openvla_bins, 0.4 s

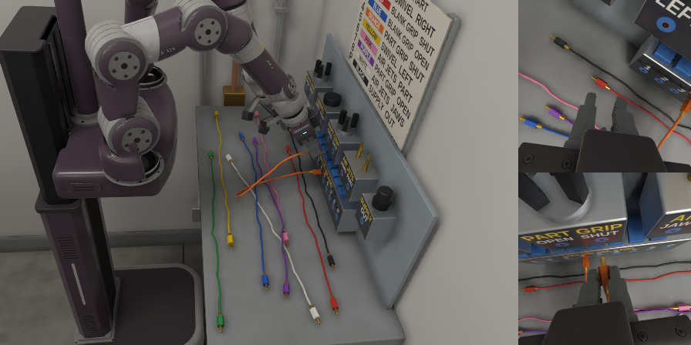R 147 -62 1183, 44 61 66, 19 66 -73, 15. L 71 -153 1347, 35 51 79, 52 59 -61, 24. Base. Camera 888, 9 -75 -65

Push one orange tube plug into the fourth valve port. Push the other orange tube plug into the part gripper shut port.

134 127 127 128 129 129 1 128 128 128 128 128 128 64 128 128 128
